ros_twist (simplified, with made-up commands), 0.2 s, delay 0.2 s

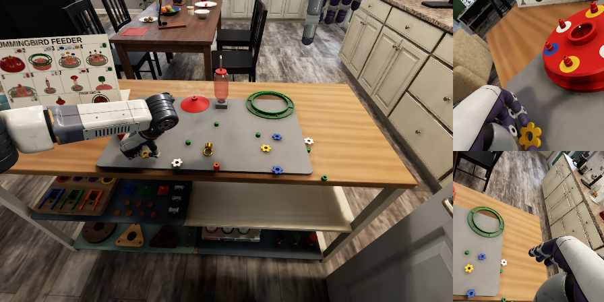R 500 -119 444, 0 0 -100, 91 -42 0, 96, tips 15 -12 123, 21 106 124, 4 106 125, -13 107 122, -28 104 102. L 579 291 37, 0 2 -100, -10 -100 -2, 16, tips 17 -21 107, 19 -61 108, 6 -44 66, -10 -41 59, -22 -41 53. Base. Head 2 46. Camera 130 4 542, 69 3 -72, 4 -100 0

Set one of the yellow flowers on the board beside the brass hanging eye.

right_twist: {linear: {x: 0.000, y: 0.000, z: 0.000}, angular: {x: 0.00, y: 0.00, z: 0.00}}
right_gripper: {position: 0.096}
right_thumb: {thumb_x: 0.000, thumb_y: 0.000, thumb_z: 0.000}
right_index: {index_x: 0.000, index_y: 0.000, index_z: 0.000}
right_middle: {middle_x: 0.000, middle_y: 0.000, middle_z: 0.000}
right_ring: {ring_x: 0.000, ring_y: 0.000, ring_z: 0.000}
right_little: {little_x: 0.000, little_y: 0.000, little_z: 0.000}
left_twist: {linear: {x: 0.112, y: -0.247, z: 0.030}, angular: {x: 0.01, y: 0.00, z: -1.14}}
left_gripper: {position: 0.013}
left_thumb: {thumb_x: 0.000, thumb_y: 0.000, thumb_z: 0.000}
left_index: {index_x: 0.000, index_y: 0.000, index_z: 0.000}
left_middle: {middle_x: 0.000, middle_y: 0.000, middle_z: 0.000}
left_ring: {ring_x: 0.000, ring_y: -0.001, ring_z: 0.005}
left_little: {little_x: 0.003, little_y: -0.001, little_z: 0.005}
cmd_vel: {linear: {x: 0.000, y: 0.000}, angular: {z: 0.00}}
head: {pan: 0.00, tilt: 0.00}
